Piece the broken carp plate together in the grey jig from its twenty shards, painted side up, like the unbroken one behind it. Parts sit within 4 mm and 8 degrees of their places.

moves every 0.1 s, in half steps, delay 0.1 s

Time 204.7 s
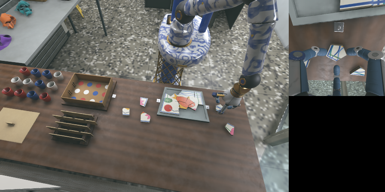C558 R614678343500600500560500580055t500465636i531517637m469517637e599552390

hold
hold
hold
R500512500
R501526498
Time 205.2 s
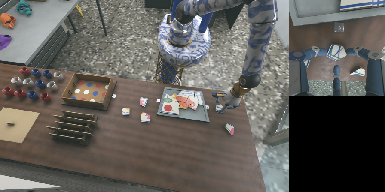C558 R614678342500600500560500580055t500465636i531517637m469517637e599552390

R501528498
R501522498
R500512500
hold
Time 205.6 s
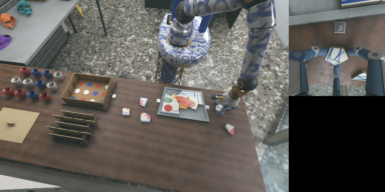C558 R614684342500600500560500580055t500465636i531517637m469517637e600556388

hold
hold
R498500499t500506496i496498495m505498496
hold
R500502500i496498496
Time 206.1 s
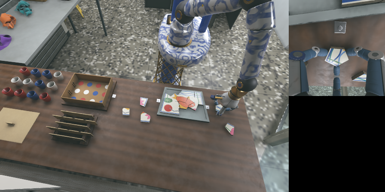C558 R614684342500600500560500580050t500468634i529517634m471517634e600556388

Rt500500501i497499501m503498500
Rt500504499i491495499m508495498
Rt500509497i486492495m514491495
Rt500511496i485492494m515492494
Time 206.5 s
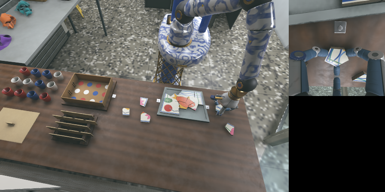C558 R614684342500600500560500580048t500468634i527516635m472516634e600556388

hold
Ri487492494m513493494
Rm513492494
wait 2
R495480502500504500500
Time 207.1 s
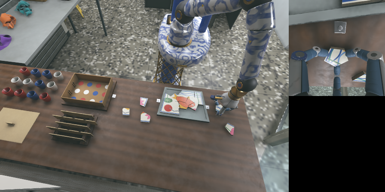C558 R614684342500600500560500580047t500468635i526516635m473516635e600556388

R487462505500512500500
R466454511500530500500
R447462520500550500500i489491494m512491494e487460525
R434472525500566500500e487466523
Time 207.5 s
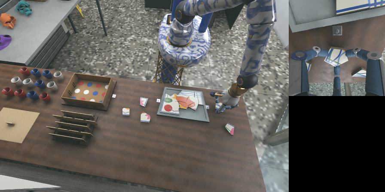C558 R608676344500600500575500566047t500468635i526516635m473516635e597549392

R429482527500572500500e485472518
R429490527500574500500
R429494527502576501500
R433496527502576501500
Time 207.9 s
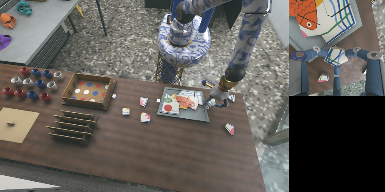C558 R595674349501600499597500524047t500468635i527516635m473516635e593543395

R434498525500576500500
R437498524499576502500e492492503
R437498524501576503500t500511495i489490494m511491494e495494502
R438500525502576501500e492496499
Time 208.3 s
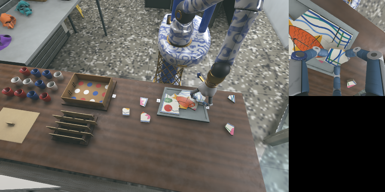C558 R580674355500600500593500462047t500468635i527516635m473516635e591541395

R437500522500574500500e486496496
R435500523499576502500e485496495
R434498525499576502500e483496494
R434498525499576502500e482498492
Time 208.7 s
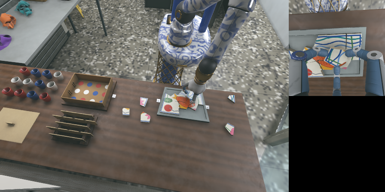C558 R566674360500600500559500419047t500468635i527516635m473516635e587540394

R433500527500574500500e479500488
R430502530500574500500
R426502528500572500500i490490494m511490494
R431504526501564503500
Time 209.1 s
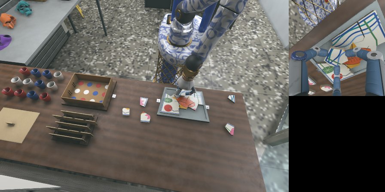C558 R552674366500600500509500400047t500468635i527515635m473515635e581540391

R439506523501552503500
R454510519500534500500
R470512513500520500500
R486510507e493510490
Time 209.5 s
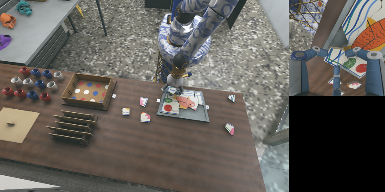C558 R542676369500600500482500402047t500468635i527515635m473515635e575542387

Re502506496
R500500500500500500500
hold
hold
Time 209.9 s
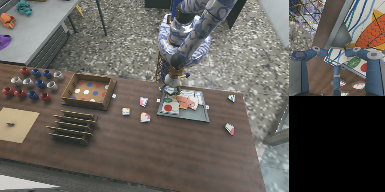C558 R541677370500600500480500402047t500468635i527515635m473515635e575542387

R502500501i491490495m510490495
R504502500
R504504500
R503506499
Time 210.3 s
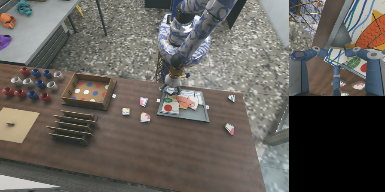C558 R542678370500600500480500402047t500467635i527515635m473515635e575542387

R500506500
R500506500
R501504498
R502502496
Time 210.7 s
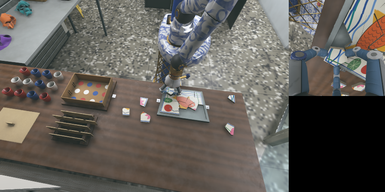C558 R542679370500600500480500402047t500467635i527515635m473515635e574543386

hold
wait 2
R500500500t500506498i495495498m505495498
Rt500499500i499500500m501500500
Rt500499501i501500501m499500501
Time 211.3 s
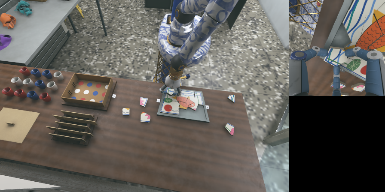C558 R542679369500600500480500402048t500466635i527515635m473515635e574544386

R500498500i501501502m499501502
Rt500499503i502501504m498501504
Ri502501504m498501504
Rt500498503m498501502
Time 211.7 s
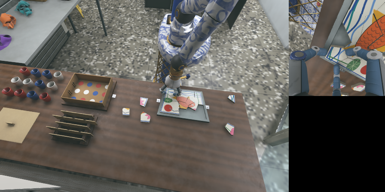C558 R542679369500600500480500402052t500465638i529516638m471516638e575543386

Ri502501502
Ri503501502
Ri503502502m499501501
Ri504502502
R500500500t500499501
R500498500i504502502
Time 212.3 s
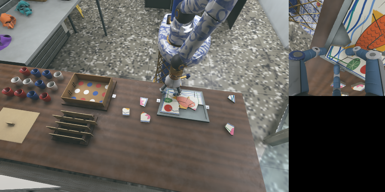C558 R542678369500600500480500402055t500463640i530516639m469517640e574543386

R500496500i504502501m499500500
R500496500
hold
Rt500500499i500500499m499501499
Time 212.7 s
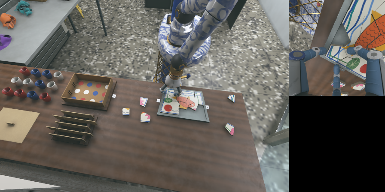C558 R542678369500600500480500402058t500463640i533518640m469518639e575543387

Ri500500499m499501500
hold
Ri500501500m499501500
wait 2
R500492500t500503496i497499496m503499496
R496486498t500503498i497498499m503498499
R484484493500506500500t500507498i492495498m508495498
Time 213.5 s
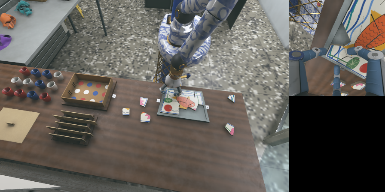C558 R541676369500600500479500402053t500465637i530517637m470517637e575542387

R465486484500514500500t500501498i499499498m501499498
R441490471498526499500t500501500i496498498m504498498
R419494461500534500500t500505499i492496496m508496496e480530467
R404496455500544500500t500499499i502501499m498502499e475542458
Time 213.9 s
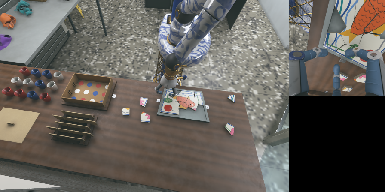C558 R528674363501600501460501408041t500470636i523514635m477514635e572545384

R400498450499550502500t500501499i499500499m501500499e470548456
R397500451497554501500t500496499i506504501m494503501e460552458
R397500451497554501500
R397500451499554502500i504502500
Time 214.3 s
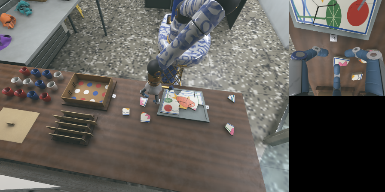C558 R509674354501600500432501427049t500467635i527516635m473516635e565556375

R397500451499554502500m498501500
R398504449497554501500
R398506449497550501500
R408510456497542501500e438562481
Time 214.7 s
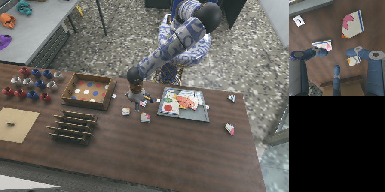C558 R487674343501600501409501458052t500466635i529517635m471517635e551569368

R424514464497532501500
R450520475497520501500
R472524485497510501500
R490516493
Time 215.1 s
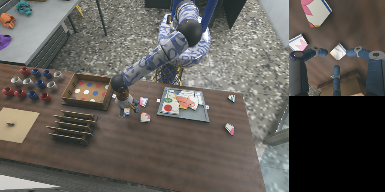C558 R475679338501600501403501474052t500466635i530517635m471517635e542579366

hold
R500500500499500502500
hold
hold
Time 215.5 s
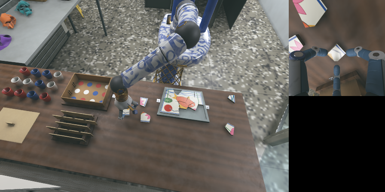C558 R475679338500600500403500474052t500466635i530517635m471517635e542579366

R499512502
R497524503
R497528503
R497522501
